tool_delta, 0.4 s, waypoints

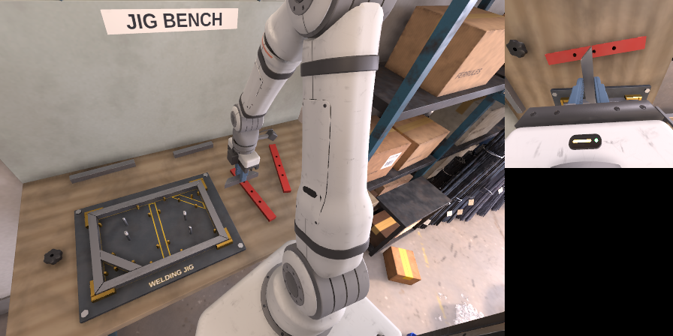R 30 580 507, 1 100 0, 50 -1 -87, 20. Base. Camera 671, 8 73 68, 99 -12 0

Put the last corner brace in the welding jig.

R408481498500499554480 B500500500
